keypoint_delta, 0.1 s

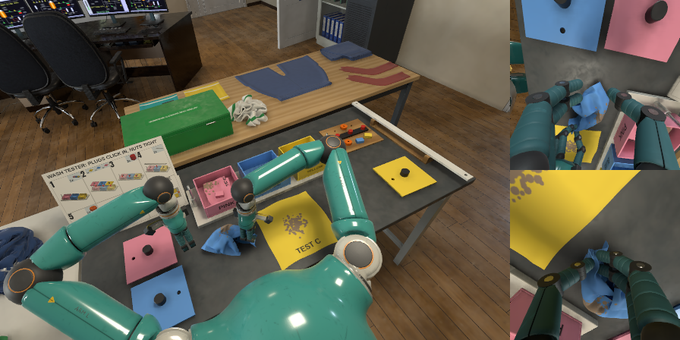R -83 800 474, 0 100 -1, -27 -1 -96, 1, tips 0 -9 143, 12 9 145, -12 9 145. L -283 707 415, 0 100 0, -54 0 84, 35, tips 0 27 145, 12 -25 147, -12 -26 146. Base. Camera 850, -6 71 70, 100 9 0

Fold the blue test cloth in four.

R500500500499500496501500504t500506497i500496499m500496499 L512525516498500496507500503t500500500i500500500m500500500
